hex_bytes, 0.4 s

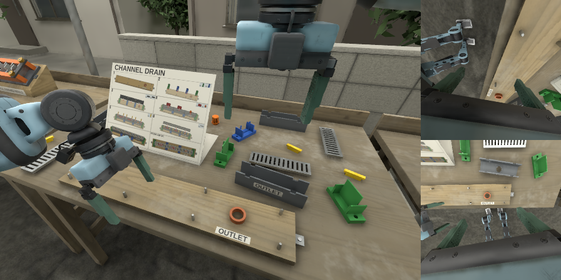R 89 138 266, 0 100 0, 99 0 -13, 110. L -171 341 264, 35 92 -17, 33 5 94, 110. Base. Head 7 36. Camera 444, 0 58 81, 100 0 0

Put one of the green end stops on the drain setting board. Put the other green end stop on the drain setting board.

8008008008008008000007C589B7947C6A40786000800800800800800
